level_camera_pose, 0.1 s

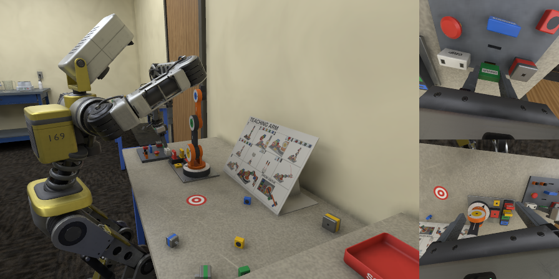R -213 227 1057, 0 100 0, -67 0 74, 110. L -275 446 1376, 22 97 10, -40 0 92, 41. Base. Camera 1242, 0 29 96, 100 1 0
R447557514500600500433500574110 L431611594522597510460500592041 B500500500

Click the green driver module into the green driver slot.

L435605593522597510460500591001
